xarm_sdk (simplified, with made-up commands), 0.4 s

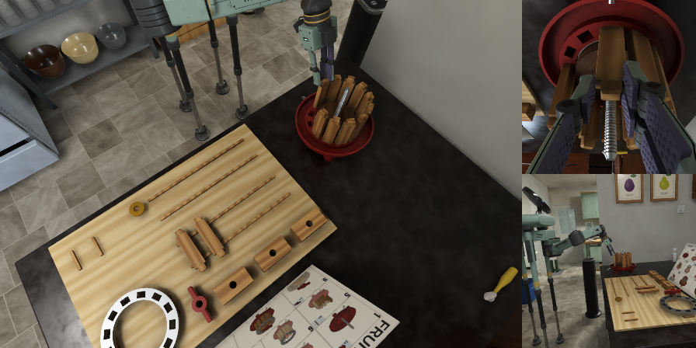R 730 101 936, 40 2 -92, -9 100 -1, 25. Base. Camera 1126 -355 1551, -34 22 -91, 53 85 0
arm.set_servo_cartesian([729.7, 101.1, 936.5, -179.4, 23.5, -174.9])
arm.set_gripper_position(178)
base.move(0.0, 0.0, 0.0)

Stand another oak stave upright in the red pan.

arm.set_servo_cartesian([754.0, 24.7, 965.5, -179.9, 9.7, -202.9])
base.move(0.1, -0.1, 0.0)
